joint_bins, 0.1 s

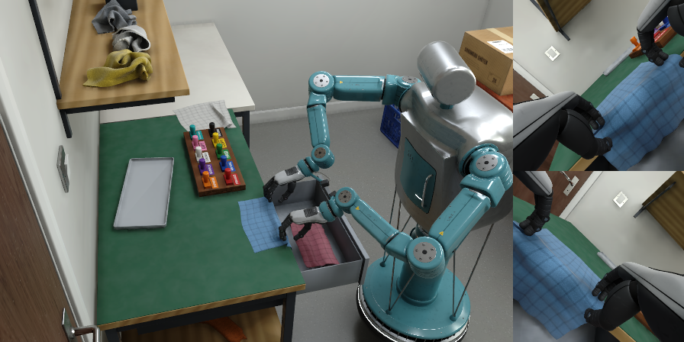R joints 103 28 -119 107 -162 69 -70, 610 -113 814, 35 -1 -94, 94 -1 35, 26, tips 16 27 123, 21 67 125, 4 69 125. L joints 67 29 -74 105 7 -71 71, 612 74 814, 35 -4 -94, -93 10 -35, 26, tips 16 -27 124, 21 -67 125, 4 -69 125. Torso joints 205. Base. Camera 989 1088 1901, -20 -77 -61, -97 24 1

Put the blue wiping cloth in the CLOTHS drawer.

139 116 108 127 126 128 151 69 128 129 128 128 129 128 128 128 128 126 128 127 128 120 131 131 65 128 127 128 128 128 128 128 128 128 128 128 128 128
